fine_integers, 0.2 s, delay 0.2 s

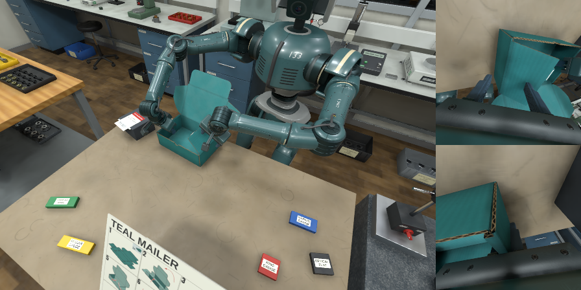R 477 -279 25, -43 -7 -90, 18 -98 -1, 9. L 443 -45 121, -21 -43 -88, 16 -90 40, 69. Base. Camera 857 372 719, -50 -46 -74, -70 72 3
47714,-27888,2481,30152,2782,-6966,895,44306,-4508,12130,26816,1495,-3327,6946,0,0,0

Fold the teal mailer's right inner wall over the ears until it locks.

47704,-27818,2464,30094,2789,-6968,0,44629,-6313,7247,27714,1567,-4973,5820,4,0,0
